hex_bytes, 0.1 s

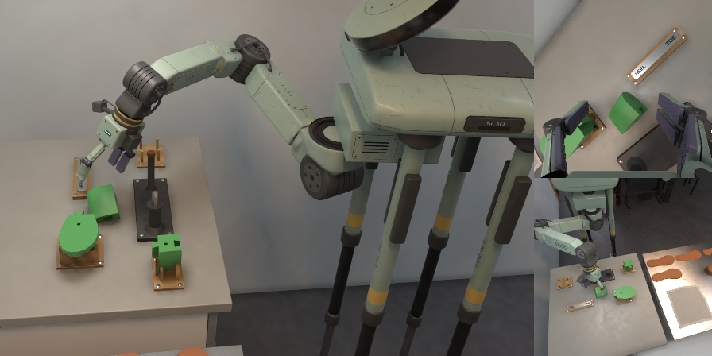R -282 967 1332, -41 91 -3, 51 25 82, 103. Base. Camera 1072, 5 58 81, 100 -9 0

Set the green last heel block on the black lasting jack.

8298148157F07D28E624B800800800
